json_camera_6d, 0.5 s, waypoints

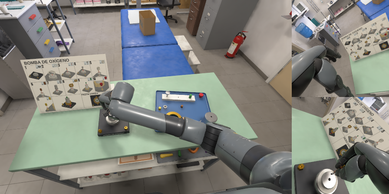R -185 61 687, -6 62 78, -77 -53 36, 0, tips 16 40 123, 24 56 125, 6 51 123, -13 42 58. L -460 11 281, 0 64 77, 43 69 -58, 96, tips 17 13 122, 29 -106 123, 6 -107 125, -18 -107 121. Base. Head -8 50. Camera 679, 0 -64 -77
{"right": {"position": [-0.185, 0.061, 0.687], "rotation": [-0.639, 0.579, -0.506, -0.767, -0.530, 0.363], "gripper": 0.000, "thumb": [0.016, 0.040, 0.123], "index": [0.024, 0.056, 0.125], "middle": [0.006, 0.051, 0.123], "ring": [-0.013, 0.042, 0.058]}, "left": {"position": [-0.460, 0.011, 0.281], "rotation": [0.903, -0.329, 0.275, 0.429, 0.691, -0.582], "gripper": 0.096, "thumb": [0.017, 0.013, 0.122], "index": [0.029, -0.106, 0.123], "middle": [0.006, -0.107, 0.125], "ring": [-0.018, -0.107, 0.121]}, "base": [0.000, 0.000, 0.000], "head": [-0.138, 0.879]}

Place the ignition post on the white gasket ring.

{"right": {"position": [-0.186, 0.064, 0.692], "rotation": [-0.639, 0.572, -0.514, -0.765, -0.545, 0.343], "gripper": 0.000, "thumb": [0.018, 0.046, 0.121], "index": [0.024, 0.051, 0.123], "middle": [0.006, 0.050, 0.123], "ring": [-0.013, 0.042, 0.058]}, "left": {"position": [-0.460, 0.011, 0.281], "rotation": [0.903, -0.329, 0.275, 0.429, 0.691, -0.582], "gripper": 0.096, "thumb": [0.017, 0.013, 0.122], "index": [0.029, -0.106, 0.123], "middle": [0.006, -0.107, 0.125], "ring": [-0.018, -0.107, 0.121]}, "base": [0.000, 0.000, 0.000], "head": [-0.136, 0.878]}
